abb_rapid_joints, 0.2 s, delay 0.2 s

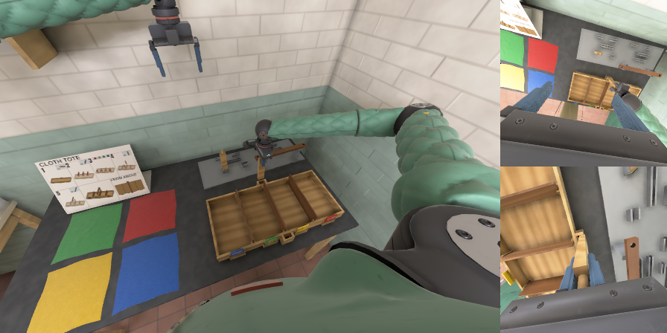R joints 74 58 -95 113 74 -76 -32, 679 -296 220, 0 0 -100, 100 -2 0, 17. L joints 107 23 -90 90 -75 96 -112, 796 -27 658, 0 0 -100, 0 -100 0, 110. Torso joints 927. Base. Head -20 48. Camera 141 -32 863, 62 -23 -75, -34 -94 0
T_ROB_R: MoveAbsJ [73.7,57.9,-95.0,112.9,73.9,-75.9,-31.6], vmax, fine, tool0;
T_ROB_R: g_MoveTo 17.4;
T_ROB_L: MoveAbsJ [107.2,23.2,-90.1,90.0,-74.6,96.4,-112.2], vmax, fine, tool0;
T_ROB_L: g_MoveTo 110.0;
Set_torso [926.5];
Set_base [0.0,0.0,0.0];
Set_head [-20.1,48.0];

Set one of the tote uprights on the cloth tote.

T_ROB_R: MoveAbsJ [72.7,58.4,-96.4,113.2,72.5,-74.2,-31.2], vmax, fine, tool0;
T_ROB_R: g_MoveTo 0.0;
T_ROB_L: MoveAbsJ [107.1,23.2,-90.1,89.9,-74.6,96.4,-112.4], vmax, fine, tool0;
